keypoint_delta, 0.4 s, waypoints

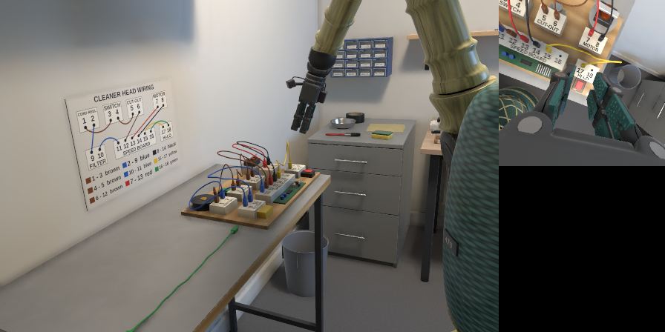R 153 302 1336, -29 95 12, 33 -2 94, 30. Camera 499, -2 31 95, 100 6 0

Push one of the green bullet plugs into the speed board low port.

R426452436577512471548513477
